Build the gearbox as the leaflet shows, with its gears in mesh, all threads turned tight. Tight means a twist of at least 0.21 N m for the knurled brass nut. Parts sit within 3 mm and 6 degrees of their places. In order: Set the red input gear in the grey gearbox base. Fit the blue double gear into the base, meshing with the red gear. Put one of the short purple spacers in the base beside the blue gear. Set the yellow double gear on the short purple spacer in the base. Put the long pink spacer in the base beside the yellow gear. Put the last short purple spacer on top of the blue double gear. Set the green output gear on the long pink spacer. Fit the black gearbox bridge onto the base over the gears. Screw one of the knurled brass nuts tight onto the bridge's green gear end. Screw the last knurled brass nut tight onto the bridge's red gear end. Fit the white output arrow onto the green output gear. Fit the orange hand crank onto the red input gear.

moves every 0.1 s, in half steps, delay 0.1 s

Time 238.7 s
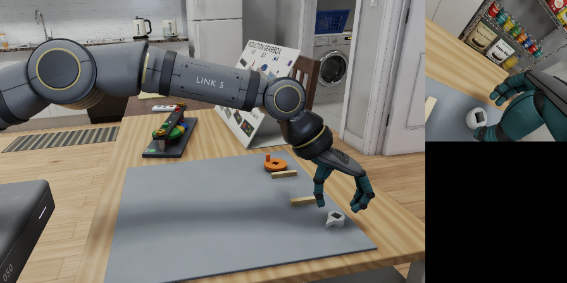C522 R553576363500600499598500479042t512512605i520566605m506566605e449516360

hold
R500518500
R500536500
R500544500
R500536500
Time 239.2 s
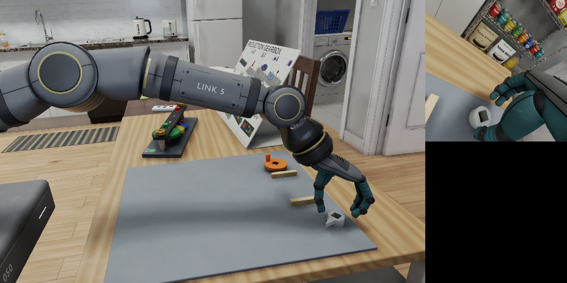C522 R553580363500600500598500479042t512512605i520566605m506566605e450517360

hold
R500508500502500500500
hold
hold
R500500498
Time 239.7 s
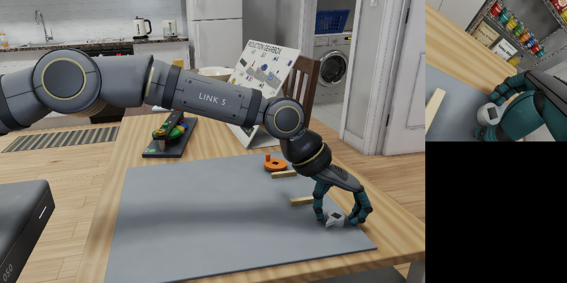C522 R553583363500600500598500479042t512512605i520566605m506566605e450519360

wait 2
Rt500503500i500498500m499497500
Rt500505500i500495500m499495500
Rm500495500
Rt500505500i500496500m500495500
Rt500504500i500496500m500495500
Rt500504500i500496500m500495500
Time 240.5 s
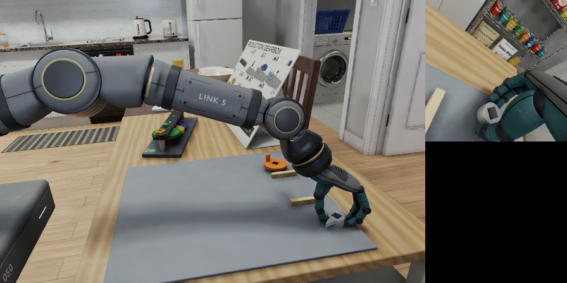C522 R553583363500600500598500479031t512517605i520561605m505560605e450519360

Rt500504500i500496500m500495500
Rt500504500i500496500m500495500
Rt501500500i500496500m500499500
Ri500496500
Rt500502499i500501500m500498499
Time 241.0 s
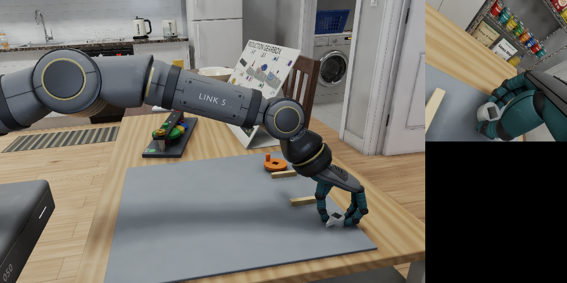C522 R553583363500600500598500479024t513519605i520556605m505556606e450519360

Rt500510498i500499499m500495498
Rt501516497i499496499m500493498
Rt501518495i499492498m500491497
R498496500
R492478503500498500500m499490496
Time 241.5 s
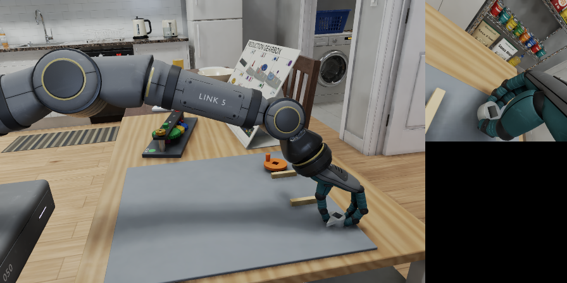C522 R553583363500600500598500479021t513522604i520556605m506556605e450519360

R481456506500494500500i499492498
R454440520500486500500
R424436535500478500500
R397442549500470502500
R382450557500466502500
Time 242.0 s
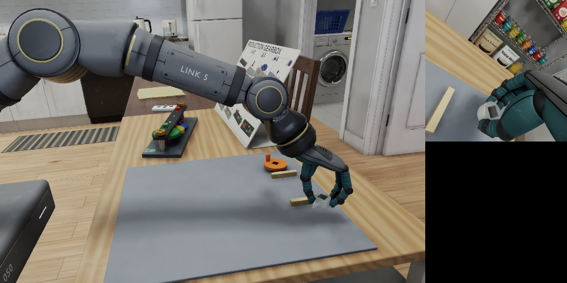C522 R542572368501600501600499490020t513522604i520556605m505555605e441500363

R376460557500464502500
R374466560500464502500
R374472560498464502500
R374474560498462502500
R374478560500462502500
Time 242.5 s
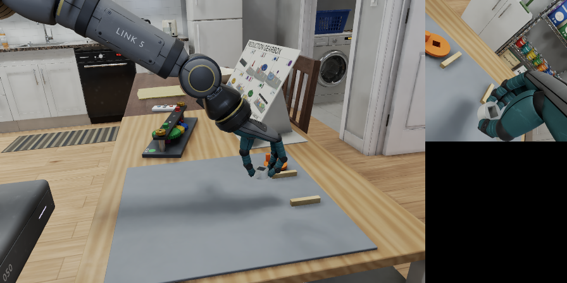C522 R516565381501600500599499516020t513522604i520556605m505555605e423481360

R374480560500462502500
R376482559500462502500
R376486557500464502500
R382490555500464502500
R389494552500468502500
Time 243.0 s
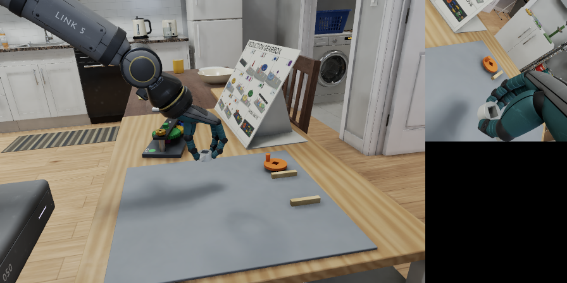C522 R489562393500600500591499542020t513522604i520556605m505555605e406472353

R411502543500474502500
R435508532500480502500
R464508516
R485504508
R496500502500498500500
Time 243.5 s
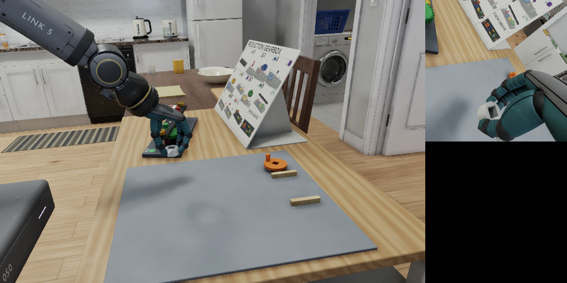C522 R476563399500600500584500554020t513522604i520556605m505555605e400470350

hold
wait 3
Rt500516496
R502500500
hold
hold
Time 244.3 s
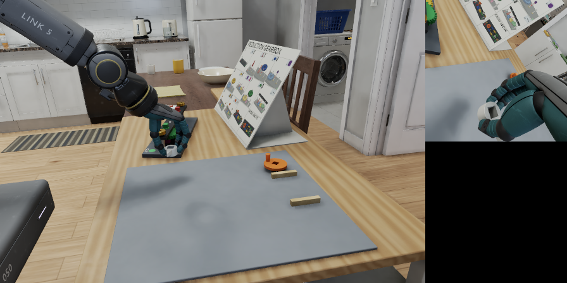C522 R476563399500600500584500554021t512522604i520555605m505555605e400470351

B500503500
B500512500
B499525500
B499538500
B499549500
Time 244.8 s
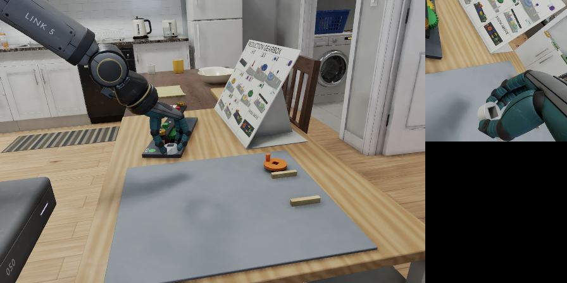C522 R475563406500600501584500554021t512522604i520555605m505555605e398470360

B498557499
B498562499
R500500500 B498563500
B499562500
B499558499
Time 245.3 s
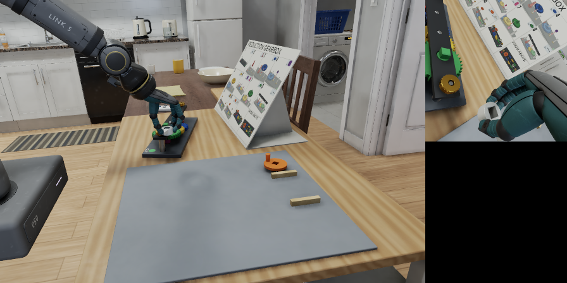C522 R468563437500600500584500554021t512522604i520555605m505555605e392470392

B499550499
B499540500
B499528500
B499515500
hold
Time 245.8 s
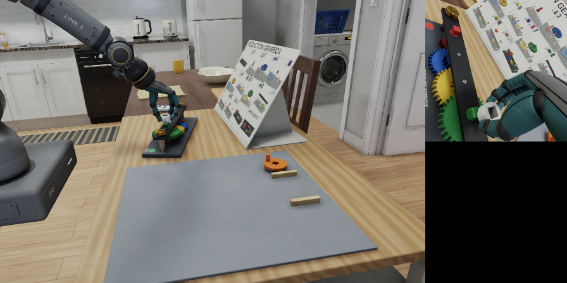C522 R464563459500600500584500554021t512522604i520555605m505555605e388470410

hold
hold
hold
R500502502500502500500
R498504502500504500500
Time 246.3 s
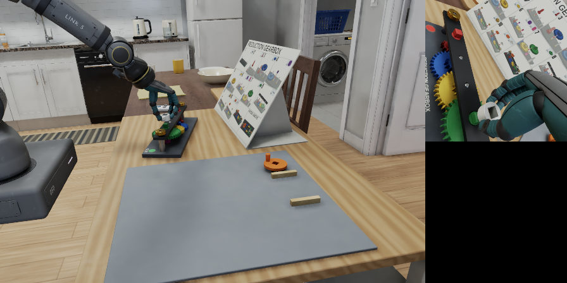C522 R464563459500600500584500554021t512522604i520555605m505555605e388470410

R498518502
R500528500
R500526498
hold
hold
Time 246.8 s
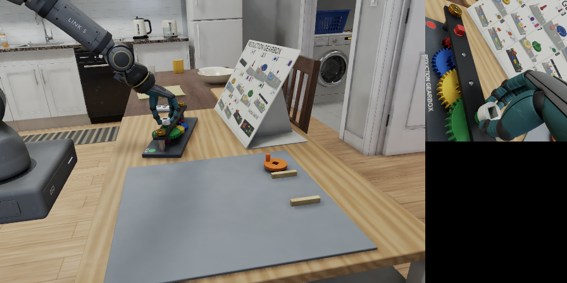C522 R464567459500600500585500553021t512522604i520555605m505555605e390471412

Rt502516496i498492498
hold
hold
R502508500
R502514500
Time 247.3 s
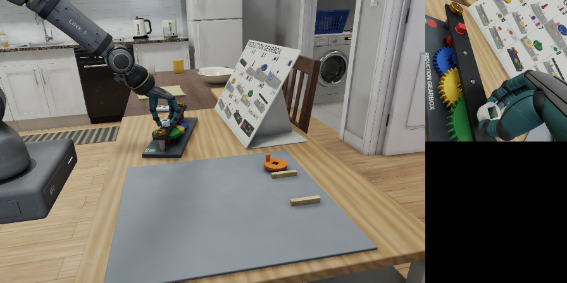C522 R464567459500600500585500553021t512522605i519555605m505555605e391471412

R502514498
hold
hold
hold
Rt501513497i500494498m500494498
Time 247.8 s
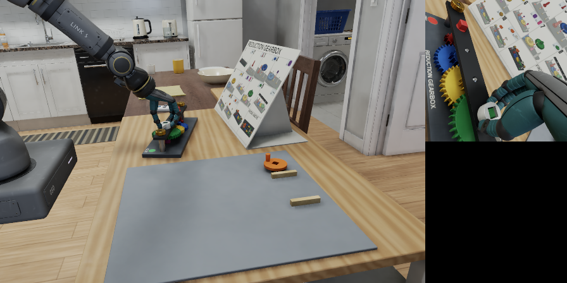C522 R464569459500600500585500553021t512522605i519555605m505555605e392471412

Rt500504499i500498499m500498499
Rt500499500i500501500m500501500
Rt500499500i499501500m500501500
Rt500498500i499502500m500502500
Rt500498500i500502500m500502500
Rt500494500i500506500m500506500
Rt500490500i501511500m500511500
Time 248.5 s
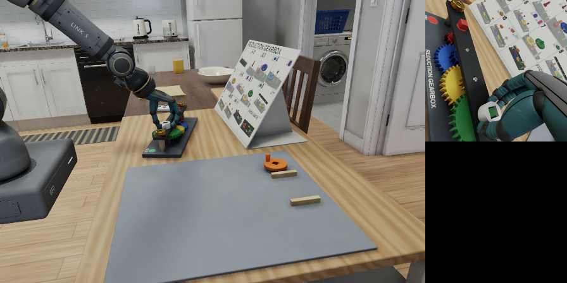C522 R464569459500600500585500553028t512518605i519559605m505559605e392471412

Rt500486500i501515500m500515500
Rt500484500i501517500m501517500
Rt501487500i500513500m501514500
hold
hold
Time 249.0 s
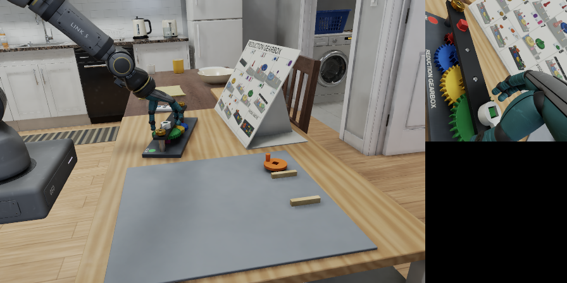C522 R464569459500600500585500553068t513499605i520579605m506580605e392471412

Ri500501500
R502494500
R502474500
R509452495500502500500
R534434480500508500500
R564430460500516500500
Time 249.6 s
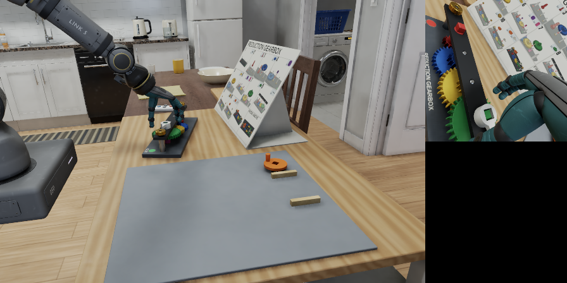C522 R466563458500600500586500552070t513498605i520580605m506581605e389471411

R594444442500524500500
R610466430500528500500
R620488427500530500500
R624504425500532500500
R624514425500532500500
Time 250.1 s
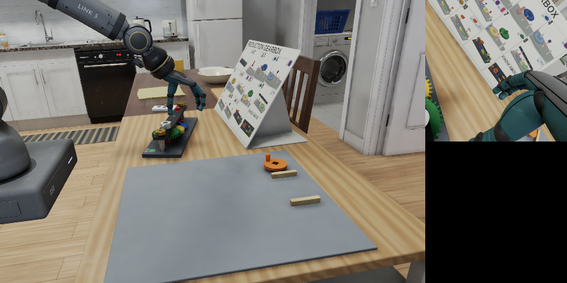C522 R485555447500600500593500536070t513498605i520580605m506581605e398473412

R622522423500532500500
R622528425500530498500
R620532425500530498500
R620536427500530498500
R618540427500530498500
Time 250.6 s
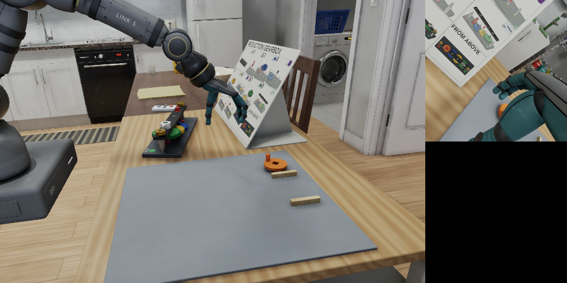C522 R514561429499600500599501512070t513498605i520580605m506581605e417484415

R613544432500530498500
R603546437500526498500
R583542452500522498500
R558536465500514498500
R532524480500508498500
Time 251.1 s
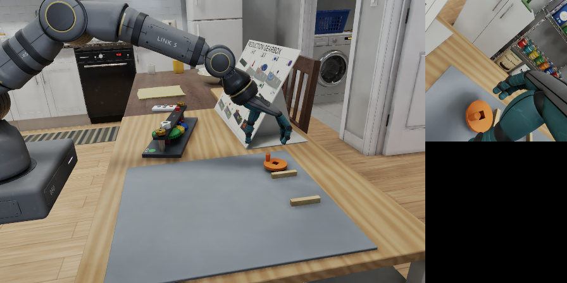C522 R533569418499600500600501495070t513498605i520580605m506581605e432502415

R515512490500504498500
hold
hold
hold
hold
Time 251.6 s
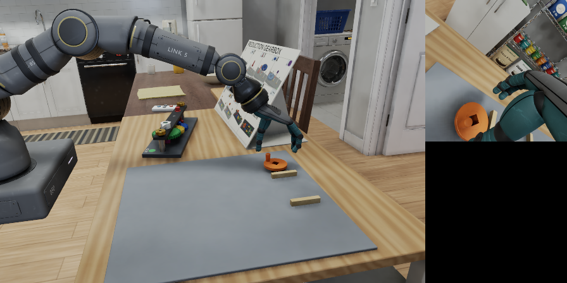C522 R536572416500600500600500492070t513498605i520580605m506581605e434504415

R500528500
R500554500
R500562500
R498550500
R498528500
hold
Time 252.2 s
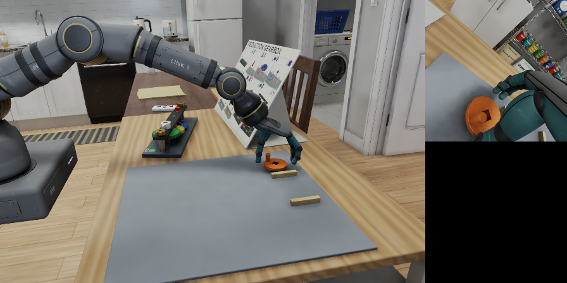C522 R536581416500600500600500492070t513498605i520580605m506581605e436508415

hold
hold
hold
Rt500504500i500495500m500495500
hold
Ri500495500
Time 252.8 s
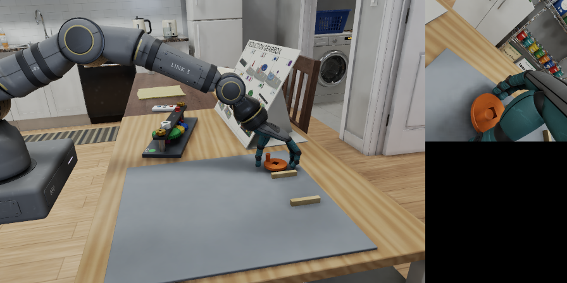C522 R536582416500600500600500492064t513501605i520577605m506578605e436508415

Rt499503500i500495500m500495500
Rt499503500i500495500m500495500
Ri500495500m500495500
Rt500503500i500495500m500495500
Rt500503500i500495500m500495500
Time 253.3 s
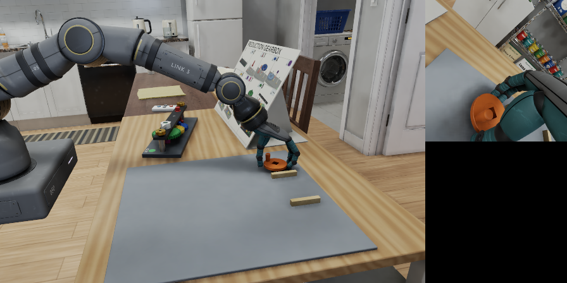C522 R536582416500600500600500492054t512504605i520570605m506571605e436508415

Ri500495500m500495500
Rt500499500i500499500m500499500
Rt500506500i500498500m500498499
Rt501514500i500495500m500495499
Rt501518499i499493499m500493498
Rt501516499
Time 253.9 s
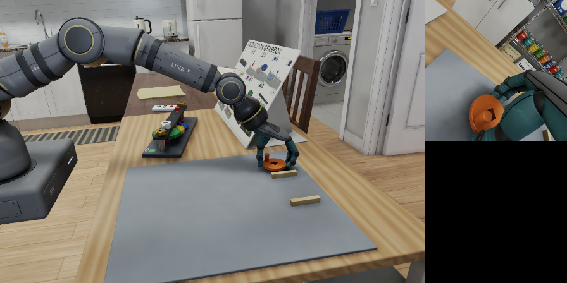C522 R536582416500600500600500492050t513506605i520568606m505569605e436508415

R498488502500498500500t501516499i499491499m500491499
R493470507500494500500
R479452527500480500500
R456444554500458500500m500492498
R437446580500440500500
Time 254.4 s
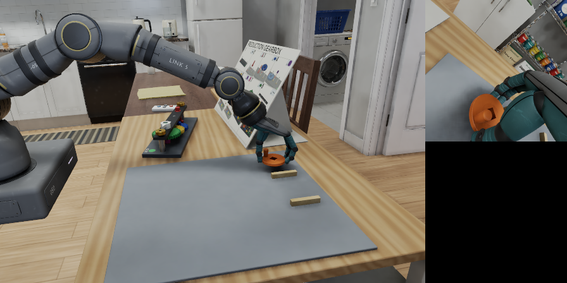C522 R534577419500600500600500499049t513506605i520567605m506568606e433502414

R423454594500428500500
R418462603500424500500
R416468605500420500500
R414472607500420502500
R414476607502418502500
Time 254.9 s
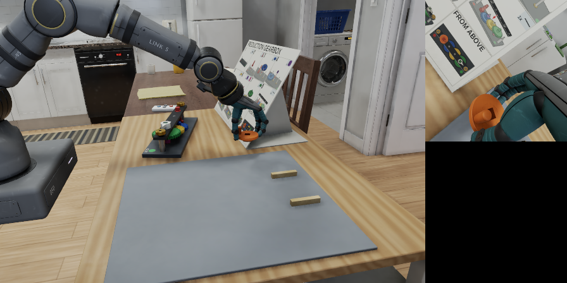C522 R517569439501600499587500549049t513506605i520567605m506568605e425491407

R414478607502418502500
R414480607502418502500
R414482607500418502500
R412484607500418502500
R414486607502418502500
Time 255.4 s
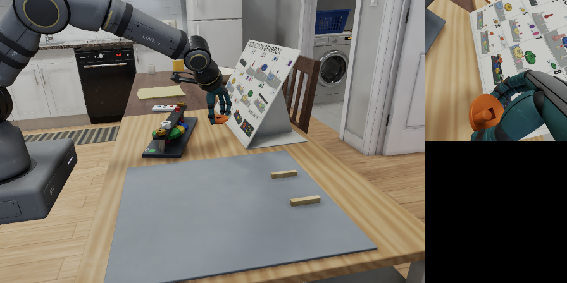C522 R499564462501600499544501590049t513506605i520567605m506568605e425490405

R412488607502418502500t500517498
R414490607502420502500
R414492607500420500500
R416496605500422500500
R420498600500424500500
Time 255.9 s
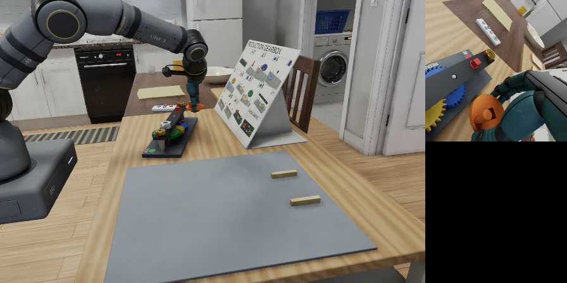C522 R481562485500600500486500599049t513506605i520567605m506568605e429497413

R432504585500436502500
R447508565500450502500
R467508540500468502500
R482506520
R493502507
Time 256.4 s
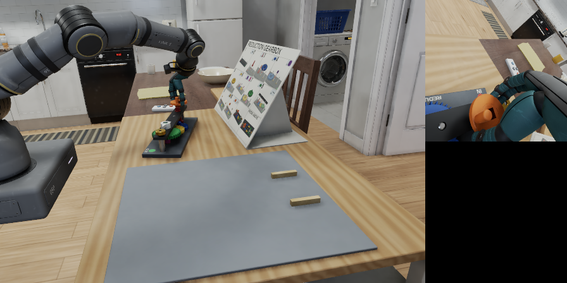C522 R469563500500600500449500586049t512506605i520567605m506568605e431505424

hold
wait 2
R500500500
R498502500502502500500
R498508500
R498512500
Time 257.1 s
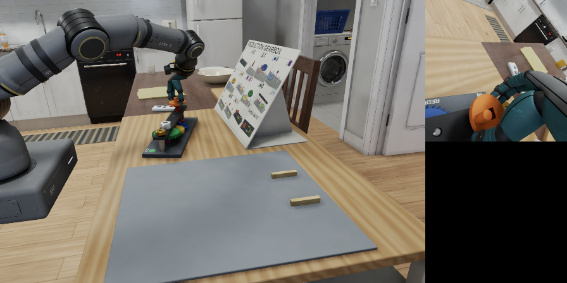C522 R468564501500600500448500586049t512506605i520567605m506568605e432505424

R500512500
R500506498
hold
hold
hold
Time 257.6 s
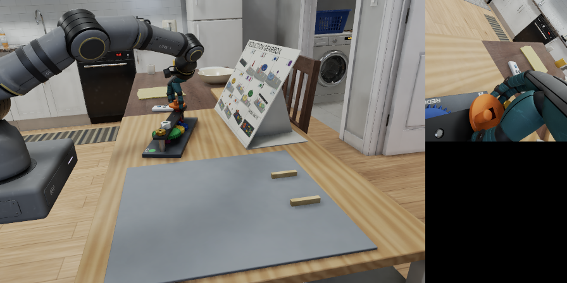C522 R468566501500600500449499586049t512506605i520567605m506568605e432505423

hold
R500508498
R500516498
hold
hold
hold
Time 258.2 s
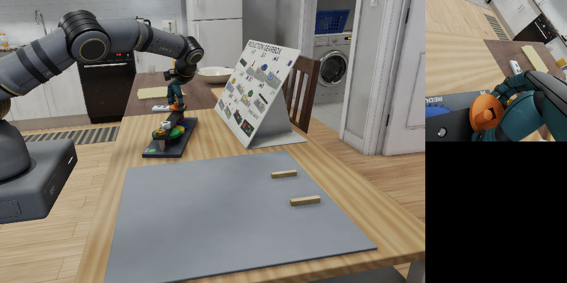C522 R468568501500600500449499586049t512506604i520567605m505568605e432506423

Rt501512499i499494499m500494499
Rt500504500i500498500m500498500
Rt500499500i500501500m500501500
Rt500499500i500502500
Rt500499500i500502500m500502500
Rt500498500i500503500m500502500
Rt500495500i500507500m500508500
Rt500490500i500512500m500512500
Rt500493500
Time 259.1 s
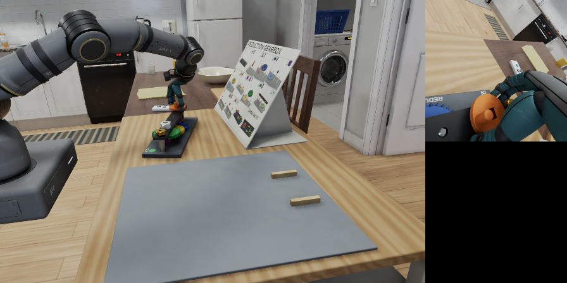C522 R468568501500600500449500586064t512499605i520576606m506576605e432506423

Rt500497500
R502494500
R500474500
R498448498
R490414497
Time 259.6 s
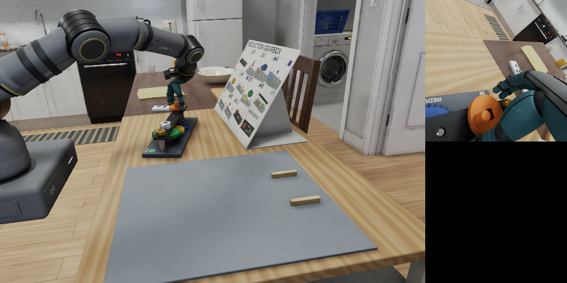C522 R468565501500600500449500586073t512496605i520582605m506582605e432505423

R479390494
R461384491
R444394487
R442422487498500500500
R450448490
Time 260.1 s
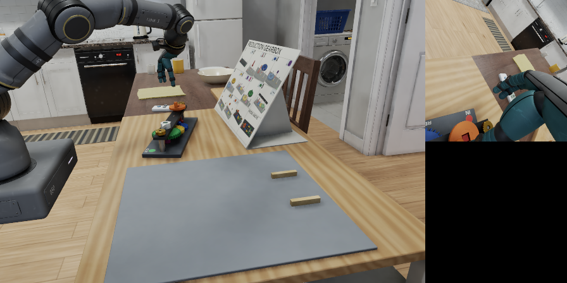C522 R458542499500600500449500586073t512496605i520582605m506582605e424492419

R469474494
hold
R496496497
hold
hold
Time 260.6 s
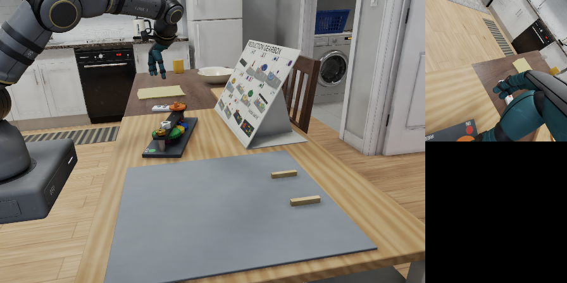C522 R455540499500600500449500586073t512496605i520582605m506582605e422489418

hold
hold
hold
hold
hold
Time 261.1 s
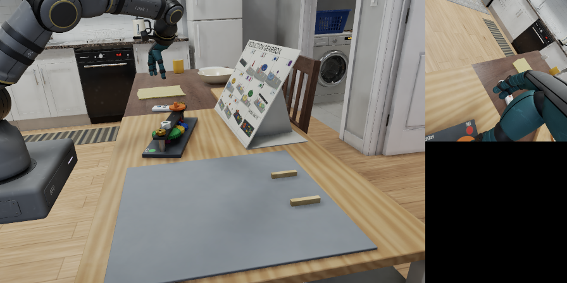C522 R455540499500600500449500586073t512496605i520582605m506582605e422489418

hold
hold
hold
hold
hold
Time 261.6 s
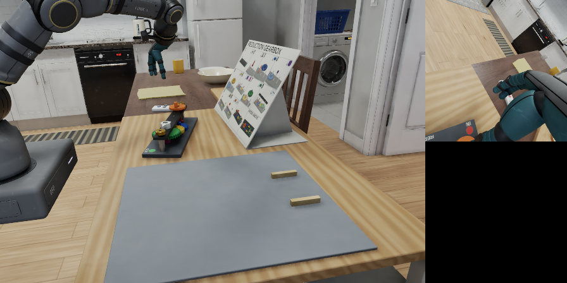C522 R455540499500600500449500586073t512496605i520582605m506582605e422489418

done
